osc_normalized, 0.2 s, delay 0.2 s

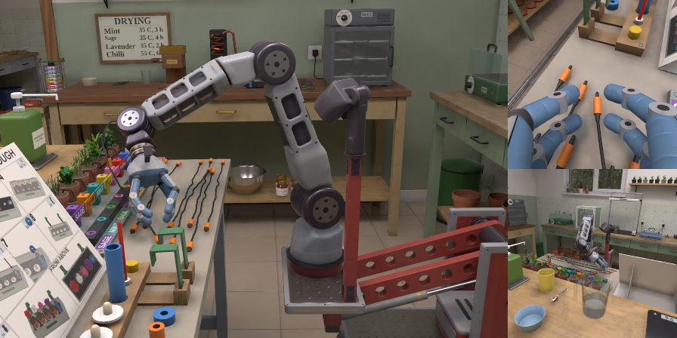R 688 325 859, -30 70 -64, 92 40 0, 25, tips 18 -20 146, 18 20 147, -18 20 147, -18 -20 147. Base. Camera 437 1382 1295, 3 -95 -30, -100 -2 -2

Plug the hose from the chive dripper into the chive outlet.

[0.004, 0.019, -0.040, 0.000, 0.001, -0.020, 0.81, 0.000, 0.012, -0.006, 0.000, -0.027, -0.012, 0.000, -0.027, -0.012, 0.000, 0.034, -0.012, 0.000, 0.000, 0.000]
